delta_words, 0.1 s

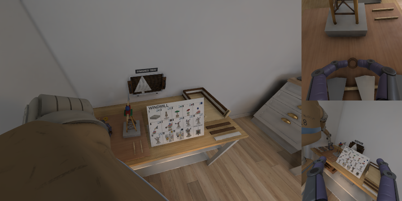R 447 267 -31, -63 7 77, 73 -30 62, 126, tips 0 -74 146, 0 74 147. L -301 690 419, 60 79 12, 19 0 -98, 19, tips 0 20 130, 0 -15 130. Base. Head 48 41. Camera 724, 0 66 75, 100 0 0

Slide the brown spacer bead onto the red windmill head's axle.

R right 0 tipaway 0 L up 34 tipaway 0 close 15t500493497i500510496 B500500500
